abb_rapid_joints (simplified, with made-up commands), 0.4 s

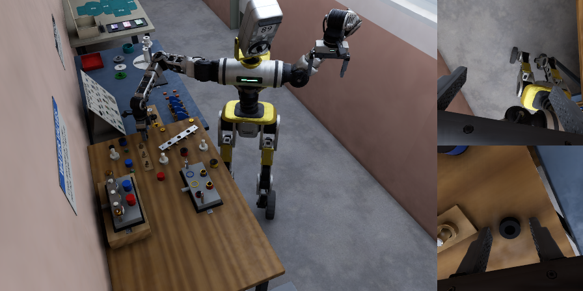R joints 105 125 -123 111 -106 75 -112, 170 -539 881, 0 0 -100, -98 -22 0, 50. L joints 9 144 26 92 -29 111 -157, 274 296 1380, 0 0 -100, 0 -100 0, 110. Torso joints 469. Base. Camera 1439 64 2097, -71 -12 -70, -14 99 -3
T_ROB_R: MoveAbsJ [104.8,125.1,-122.6,111.3,-105.7,74.5,-112.1], v10, fine, tool0;
T_ROB_R: g_MoveTo 50.1;
T_ROB_L: MoveAbsJ [9.0,143.9,25.5,91.9,-29.5,111.4,-156.7], v10, fine, tool0;
T_ROB_L: g_MoveTo 110.0;
Set_torso [468.7];
Set_base [0.0,0.0,0.0];

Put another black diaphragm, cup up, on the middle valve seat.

T_ROB_R: MoveAbsJ [106.1,125.5,-123.6,111.0,-106.4,74.8,-112.4], v20, fine, tool0;
T_ROB_R: g_MoveTo 24.1;
